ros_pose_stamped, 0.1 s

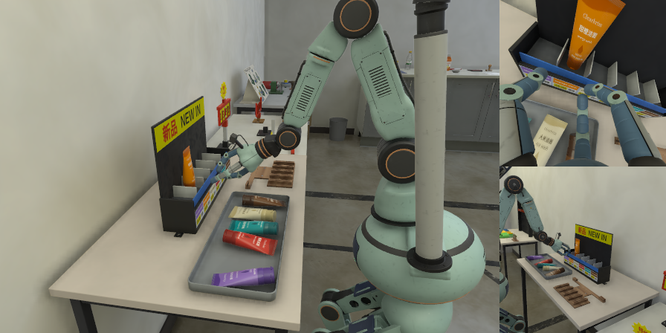R 475 57 145, 82 15 -55, 13 -99 -8, 42, tips 0 -66 147, 10 5 148, -9 5 147. Base. Camera 29 900 567, 35 -85 -39, -93 -38 -1
pose: {position: {x: 0.4749, y: 0.0572, z: 0.1449}, orientation: {x: -0.880, y: -0.040, z: -0.469, w: 0.065}}
gripper: {position: 0.0423}
thumb: {thumb_x: 0.0000, thumb_y: -0.0663, thumb_z: 0.1469}
index: {index_x: 0.0099, index_y: 0.0053, index_z: 0.1476}
middle: {middle_x: -0.0088, middle_y: 0.0047, middle_z: 0.1466}
base: {forward: 0.0000, left: 0.0000, turn_left: 0.000}

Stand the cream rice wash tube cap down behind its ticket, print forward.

pose: {position: {x: 0.4593, y: 0.0549, z: 0.1365}, orientation: {x: -0.930, y: -0.028, z: -0.364, w: 0.048}}
gripper: {position: 0.0420}
index: {index_x: 0.0098, index_y: 0.0052, index_z: 0.1475}
middle: {middle_x: -0.0090, middle_y: 0.0047, middle_z: 0.1466}
base: {forward: -0.0001, left: 0.0000, turn_left: 0.000}
